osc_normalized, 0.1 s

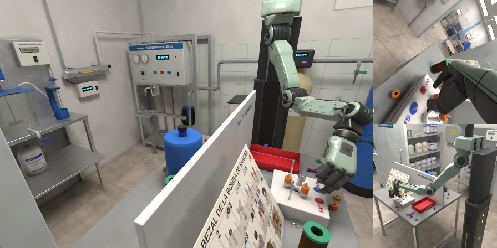R 723 259 120, 2 -36 -93, 100 3 1, 20, tips 19 29 149, 20 83 150, 8 52 89, -13 49 80. Base. Camera 1379 108 576, -80 -46 -38, -48 88 -5

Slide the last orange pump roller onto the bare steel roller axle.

[-0.030, 0.074, -0.051, -0.001, 0.009, 0.111, 0.66, 0.000, 0.000, 0.000, 0.000, 0.000, 0.000, 0.000, 0.000, 0.000, 0.000, 0.000, 0.000, 0.000, 0.000, 0.000]
